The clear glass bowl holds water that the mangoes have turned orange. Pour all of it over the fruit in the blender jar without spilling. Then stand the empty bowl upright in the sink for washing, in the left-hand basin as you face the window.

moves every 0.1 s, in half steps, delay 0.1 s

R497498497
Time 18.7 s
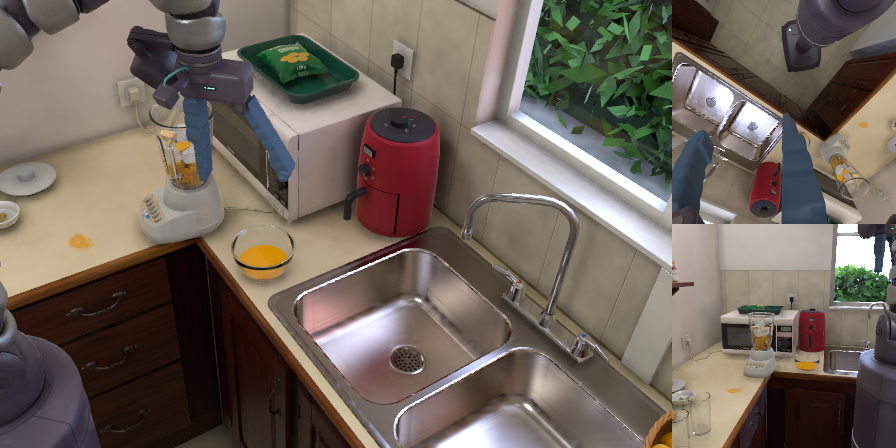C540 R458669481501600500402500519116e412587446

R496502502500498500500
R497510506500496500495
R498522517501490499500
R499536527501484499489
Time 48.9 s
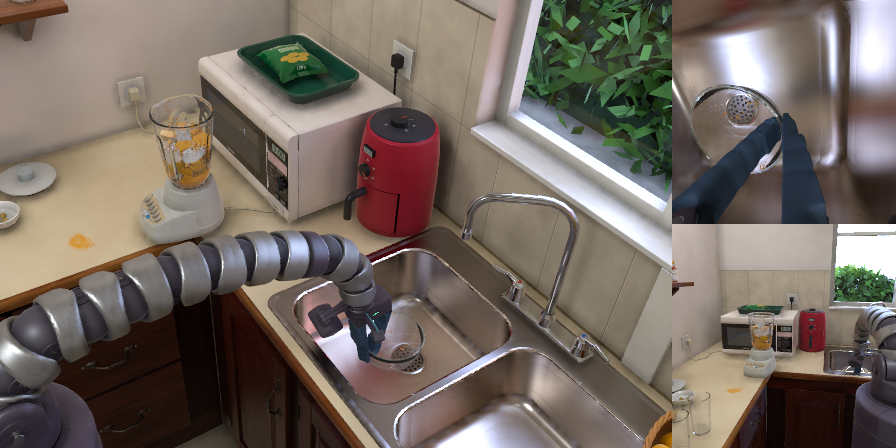C540 R531834531514599510419517444006e478724494

R499504499
hold
hold
R499494499
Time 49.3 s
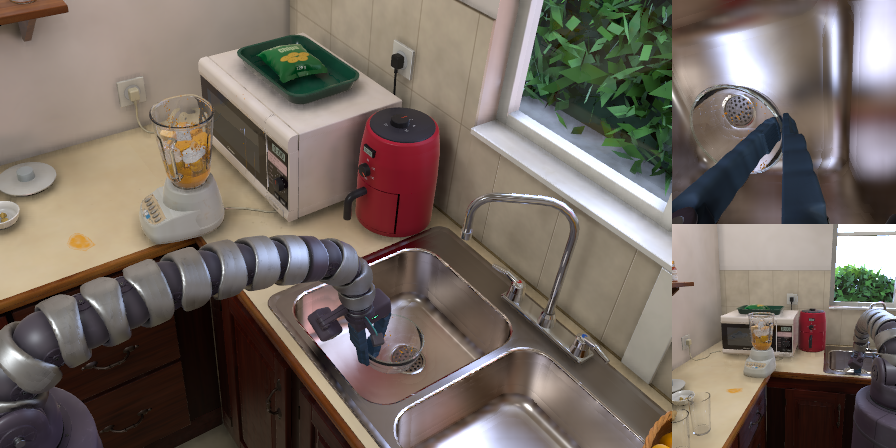C540 R531836532514598510419517444006e478726494

hold
hold
R501496501
R506496503
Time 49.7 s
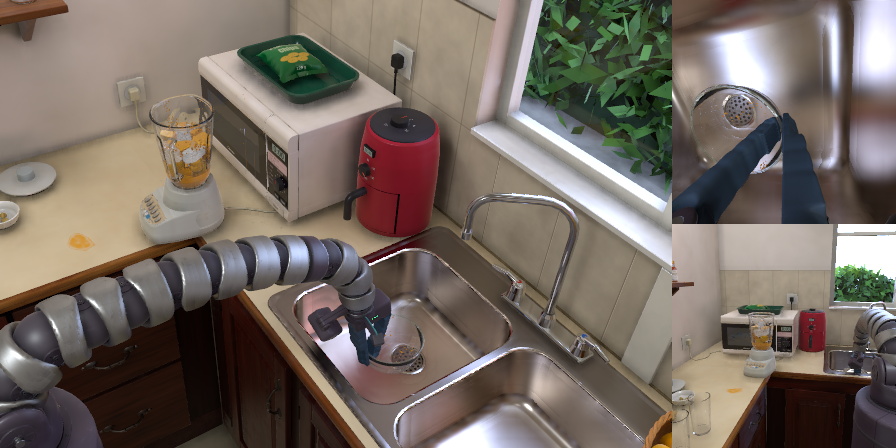C540 R531836532514598510419517444006e479727494

R507498504
R509500505
R510498507
R509496505
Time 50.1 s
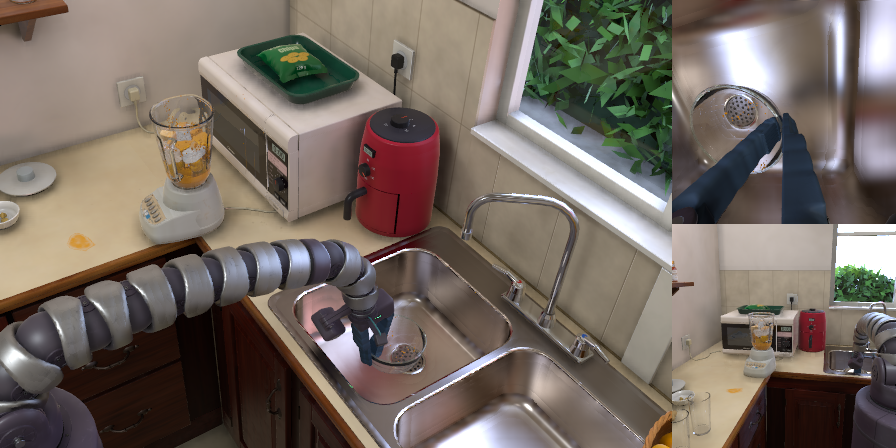C540 R533837533514599510419517444006e479731495

R506498503
R506500503
R506502503
R506504503
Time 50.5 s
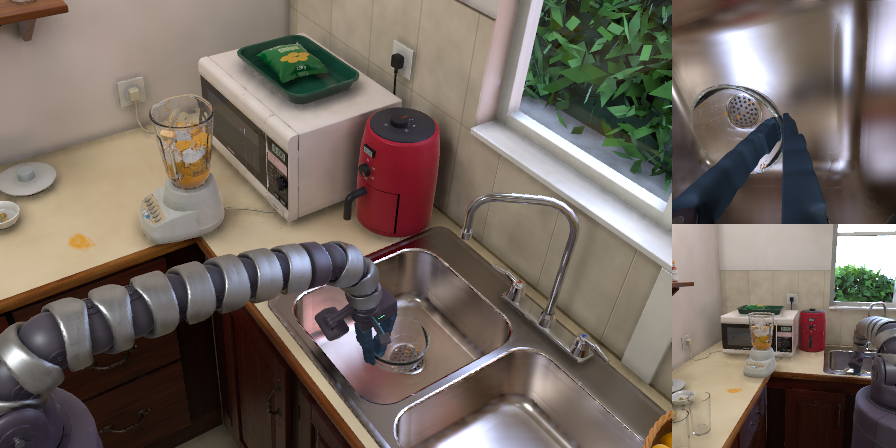C540 R534838534514599510419517444006e480734495

R506502503
R506502503
R503504503
R500508500
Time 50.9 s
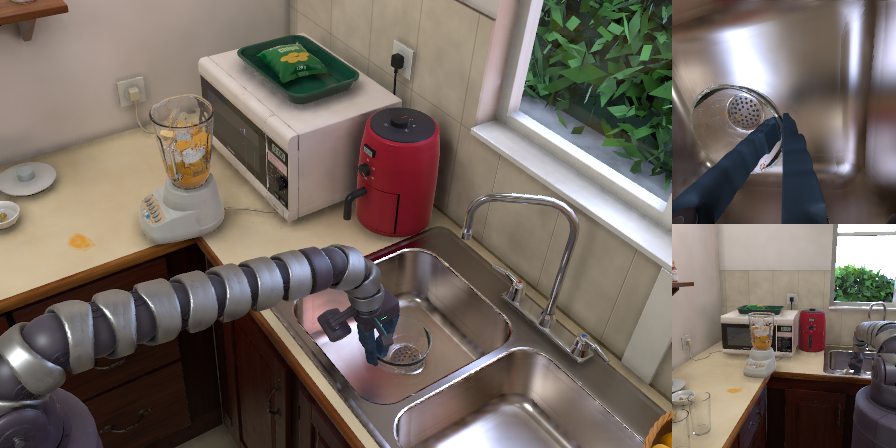C540 R536840535514599510419517444006e480739495

R500504500
R501502499
R500502500
R500504500
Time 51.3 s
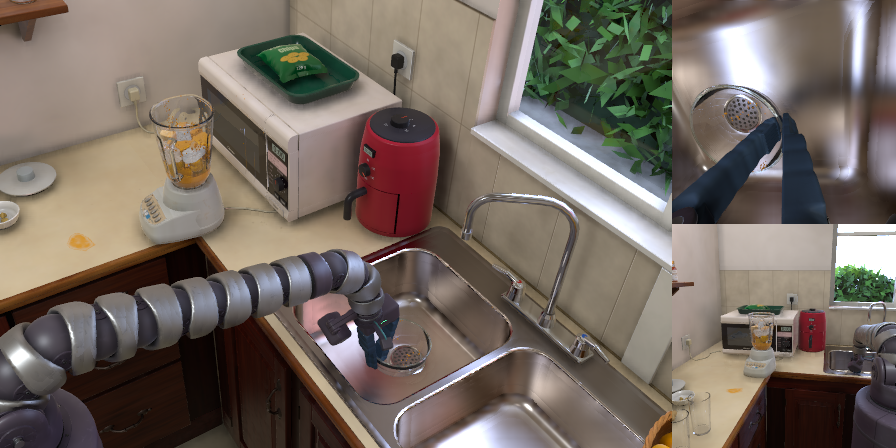C540 R536843535514599510419517444006e480743495

R499506499
R497506497
R497506497
R497494497
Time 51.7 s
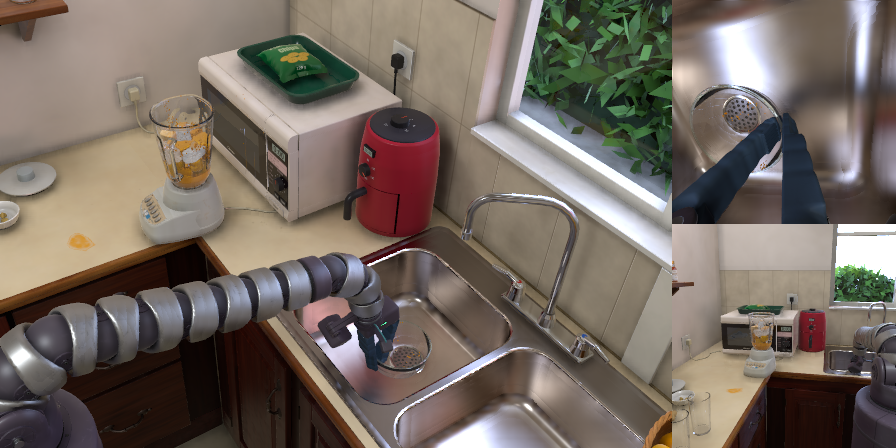C540 R536844535515598510419518445006e480746494

hold
hold
hold
hold
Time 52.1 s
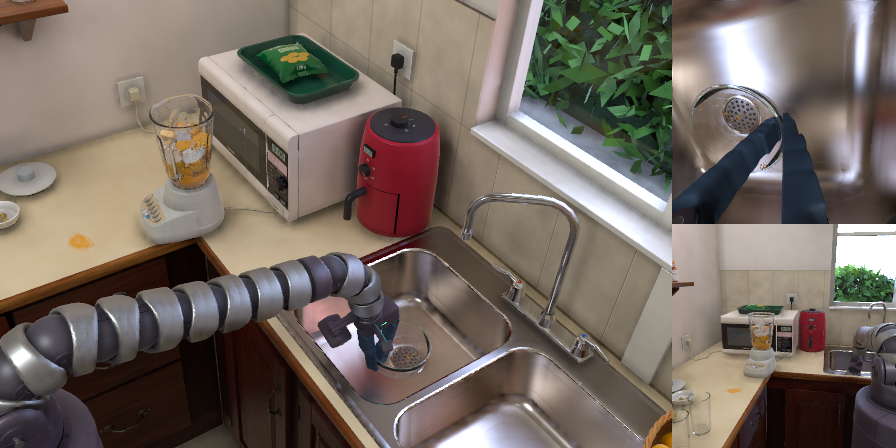C540 R536844535514598510419517444006e480746494

hold
R499496499500500500510
R499496499500500500508
hold
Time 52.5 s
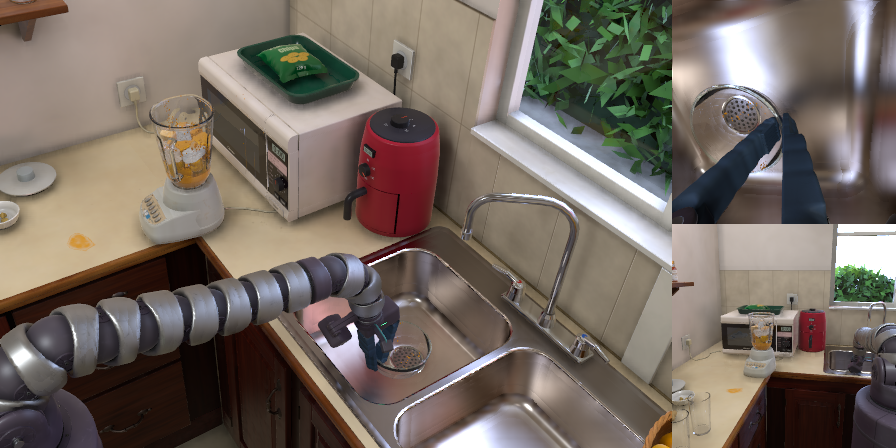C540 R536845535514599510419517444012e480747494

hold
R497496500499500499516
R496496499
R493498496501500499500
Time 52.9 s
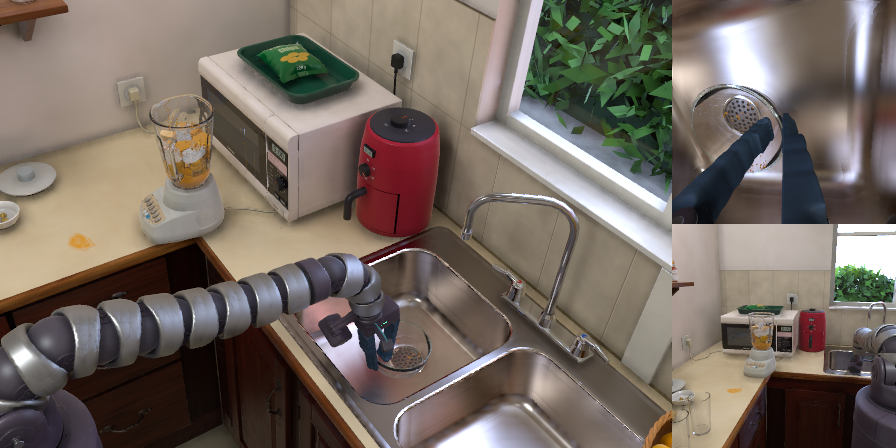C540 R536845535514599509419517444026e480749494

R491486495
R491480495500500500507
R491462495
R488448492500500500509
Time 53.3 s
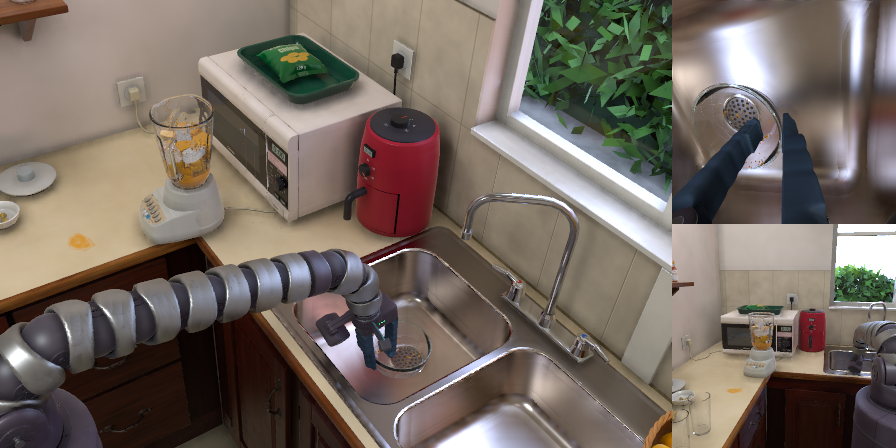C540 R535841534515598510419518444037e480737495

R487424493
R481412491500500503512
R483400489
R483394486499500501514
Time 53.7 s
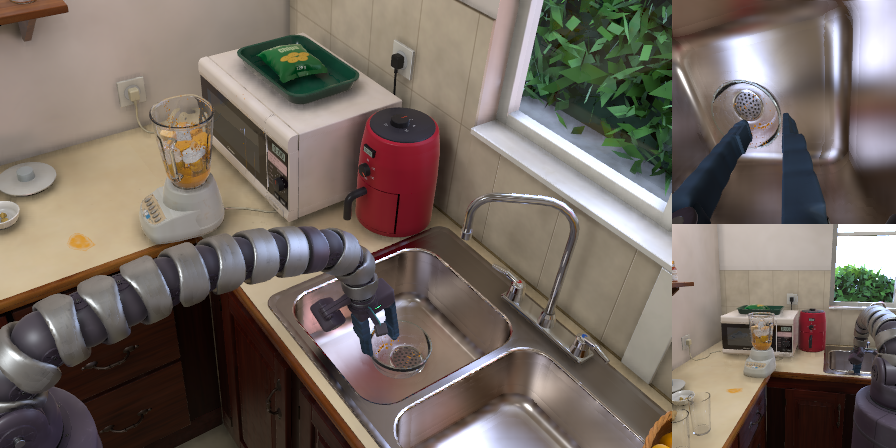C540 R532826532515598511419518445058e478721494

R483388489
R480390489497500503510
R484398490
R486412489
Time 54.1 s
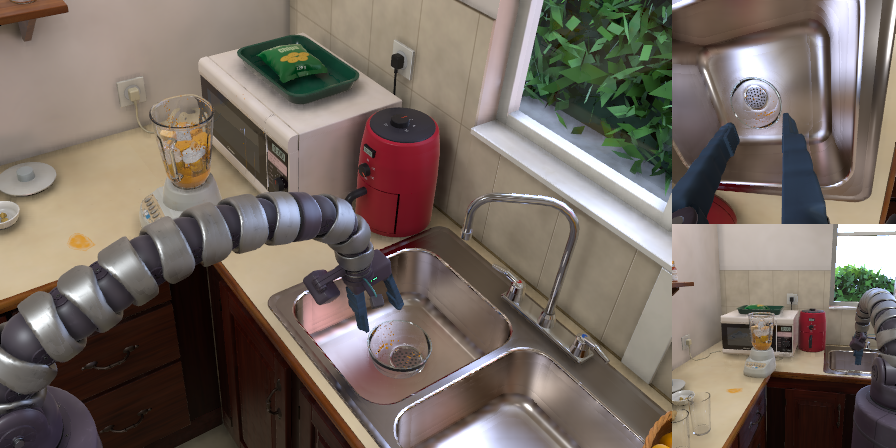C540 R528803530515598510419519444078e474700491

R488432492
R490458493
R496480496
R499490499
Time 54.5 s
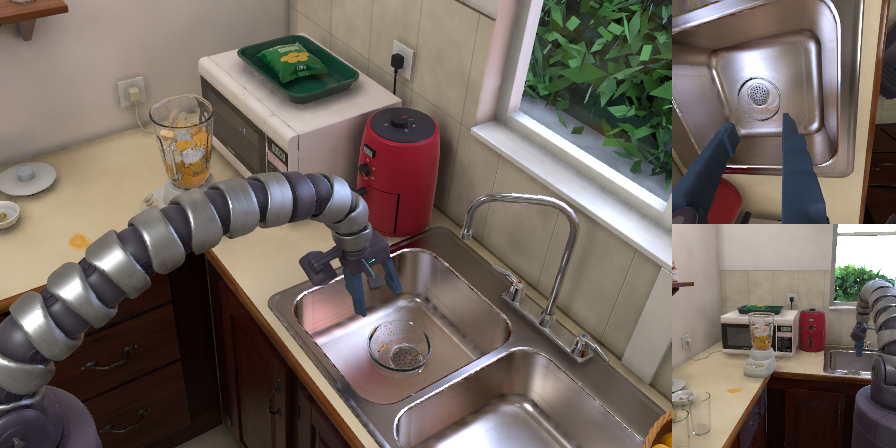C540 R526791529515598510419518444078e471689489

hold
hold
hold
hold
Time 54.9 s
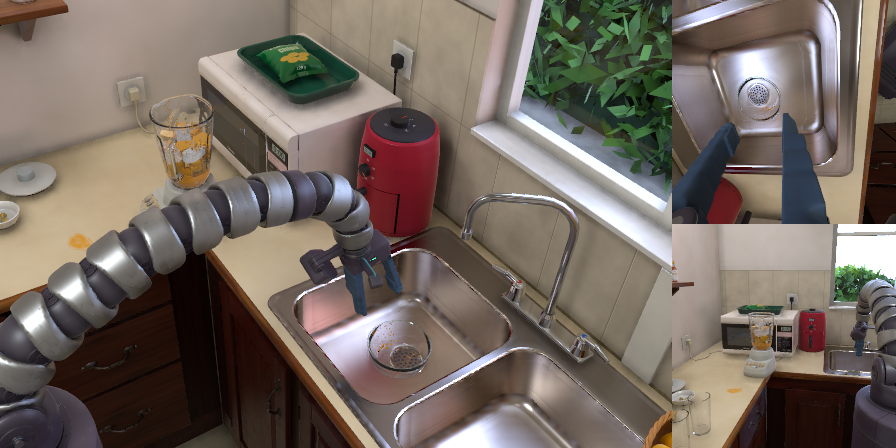C540 R527791529514599510419517444078e472689489

hold
hold
hold
hold
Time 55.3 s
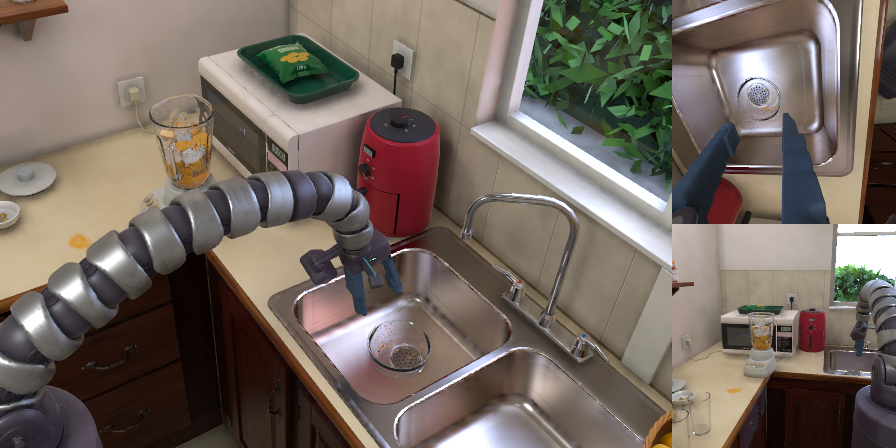C540 R527791529514599509419517444078e472689489

hold
hold
hold
hold
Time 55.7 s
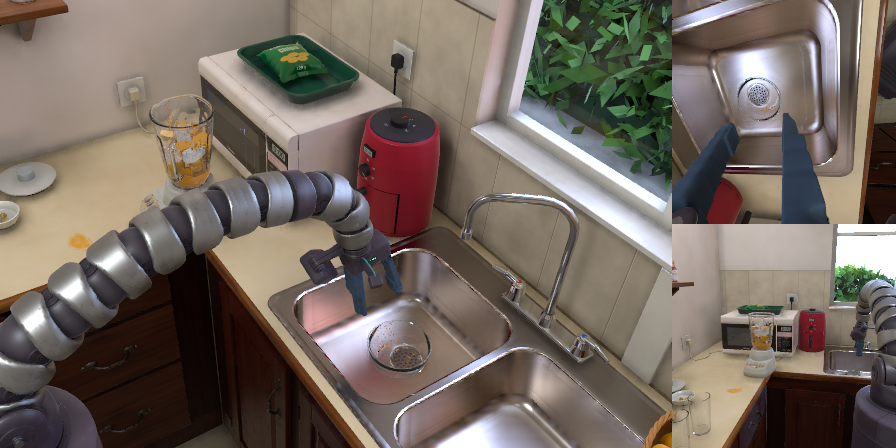C540 R527791529514599509419517444078e472689489

hold
hold
hold
hold
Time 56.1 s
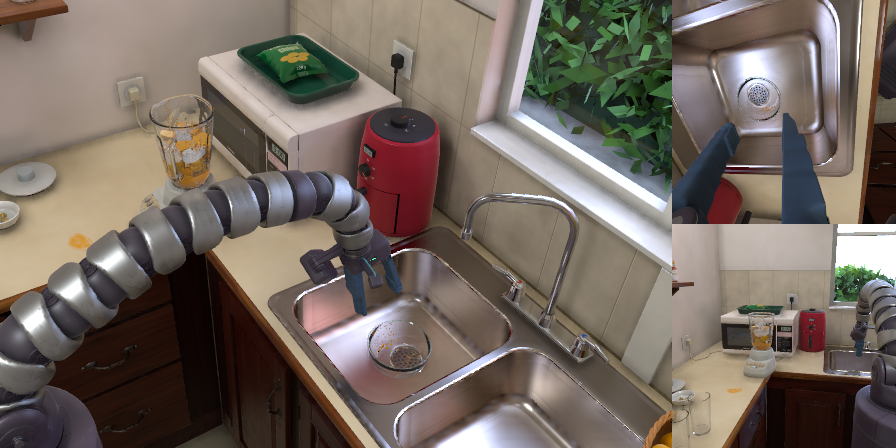C540 R527791529514599509419517444078e472689489

done
